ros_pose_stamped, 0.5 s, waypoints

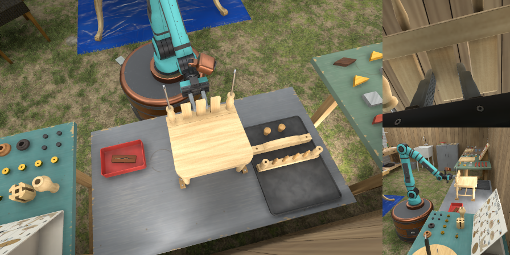R 367 -541 246, 40 -92 0, 92 40 0, 35. Base. Camera 460 -1000 970, -13 45 -88, 98 18 -6
pose: {position: {x: 0.3673, y: -0.5406, z: 0.2464}, orientation: {x: 0.387, y: 0.592, z: -0.388, w: 0.591}}
gripper: {position: 0.0347}
base: {forward: 0.0000, left: 0.0000, turn_left: 0.000}

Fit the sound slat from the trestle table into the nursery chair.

pose: {position: {x: 0.3669, y: -0.5402, z: 0.2370}, orientation: {x: 0.387, y: 0.592, z: -0.389, w: 0.590}}
gripper: {position: 0.0003}
